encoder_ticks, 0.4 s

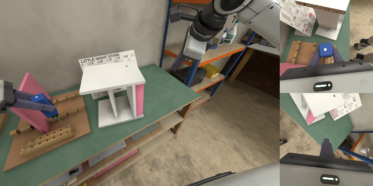R joints 98 58 -68 117 82 -100 -1, 488 -261 368, 48 -2 -88, 73 -54 42, 0. L joints 44 48 -16 95 82 -97 -35, 527 283 241, 27 -49 -83, -87 -49 0, 42. Torso joints 390. Base. Head -15 43. Camera 150 -21 584, 70 -19 -69, -26 -97 0
3167,2704,1279,3382,2980,907,2038,0,2547,2599,1867,3131,2978,941,1650,42,390,0,0,2048,1878,2542

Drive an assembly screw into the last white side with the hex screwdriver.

3167,2705,1279,3382,2980,908,2039,0,2541,2599,1867,3131,2976,946,1648,32,391,0,0,2048,1879,2542
